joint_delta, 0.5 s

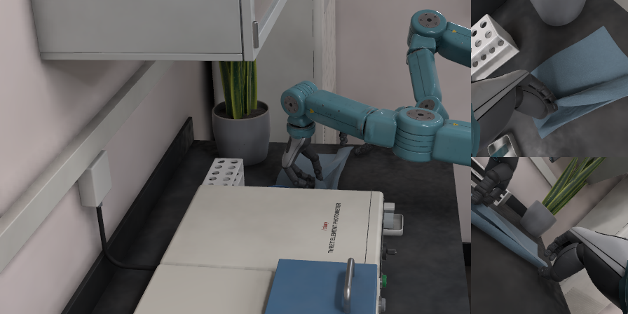R joints 131 24 -120 129 -150 100 -56, 602 -127 34, 54 -14 -83, 81 -20 56, 26, tips 15 26 124, 21 67 125, 4 67 125. L joints 118 -1 -90 30 98 -92 39, 673 48 27, -58 -16 -80, -80 -4 59, 0, tips 15 -41 123, 21 -56 125, 4 -57 124. Torso joints 88. Camera 489 1709 872, 20 -88 -42, -98 -19 -6

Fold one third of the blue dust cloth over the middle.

R495506491474486473490494t500505499i500497499m500499499 L500500500501500500500499t501492497i500506498m500501500
